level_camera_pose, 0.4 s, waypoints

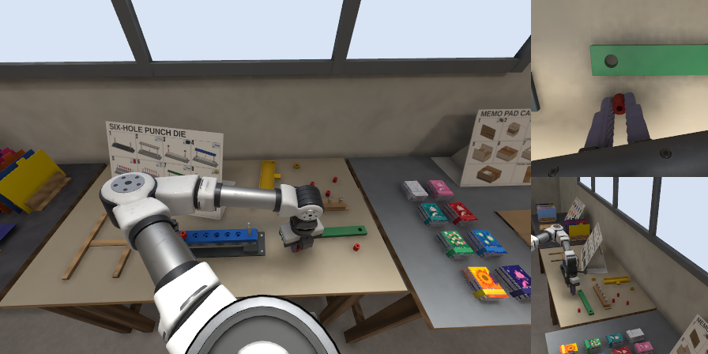R 98 592 287, 0 100 0, 96 0 29, 14. Base. Camera 612, 0 71 71, 100 0 0
R525648322500600500596500529014 B500500500

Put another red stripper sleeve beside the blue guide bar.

R501618323500600500577500563000
